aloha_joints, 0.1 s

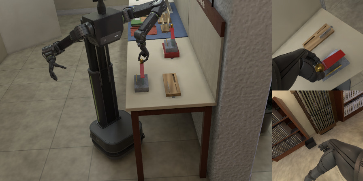R joints -55 18 82 135 80 -60 73, 233 -511 314, 79 39 -47, 27 -91 -30, 81, tips 13 -10 103, 18 89 104, 3 90 105, -11 90 102, -24 88 86. L joints 115 29 -126 125 91 -65 143, 382 80 225, -29 -39 -87, -52 -70 49, 21, tips 14 -20 105, 20 -54 105, 5 -53 105, -8 -34 49, -18 -34 44. Torso joints 869. Base. Camera 1879 -1162 1246, -66 51 -55, 65 76 -7
[2.013, 0.507, -2.205, 2.180, 1.591, -1.136, 2.498, 0.26, 0.014, -0.020, 0.105, 0.020, -0.054, 0.105, 0.005, -0.053, 0.105, -0.008, -0.034, 0.049, -0.018, -0.034, 0.044, -0.962, 0.315, 1.423, 2.351, 1.396, -1.048, 1.276, 1.00, 0.013, -0.010, 0.103, 0.018, 0.089, 0.104, 0.003, 0.090, 0.105, -0.011, 0.090, 0.102, -0.024, 0.088, 0.086, 0.869, 0.000, 0.000, 0.000]

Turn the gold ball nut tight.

[1.995, 0.519, -2.194, 2.160, 1.521, -1.080, 1.874, 0.07, 0.013, -0.032, 0.102, 0.019, -0.049, 0.103, 0.005, -0.048, 0.104, -0.009, -0.035, 0.048, -0.017, -0.034, 0.044, -0.961, 0.316, 1.421, 2.350, 1.394, -1.047, 1.276, 1.00, 0.013, -0.010, 0.103, 0.018, 0.089, 0.104, 0.003, 0.090, 0.105, -0.011, 0.090, 0.102, -0.024, 0.088, 0.086, 0.869, 0.000, 0.000, 0.000]
